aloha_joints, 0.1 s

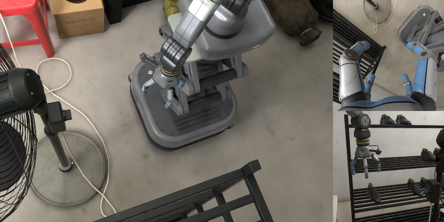R joints 61 18 128 3 29 -147, 179 -277 913, 7 -7 -99, 13 99 -6, 103, tips 0 -59 123, 58 0 123, 0 58 123, -58 0 123. Torso joints 223. Camera 611 -615 2203, -26 23 -94, 37 92 13
[1.070, 0.311, 2.227, 0.056, 0.507, -2.561, 0.82, 0.000, -0.059, 0.123, 0.058, 0.000, 0.123, 0.000, 0.058, 0.123, -0.058, 0.000, 0.123, 0.223]

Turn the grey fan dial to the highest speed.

[1.117, 0.364, 2.276, 0.115, 0.278, -2.502, 0.69, 0.000, -0.054, 0.123, 0.046, 0.000, 0.123, 0.000, 0.046, 0.123, -0.046, 0.000, 0.123, 0.223]
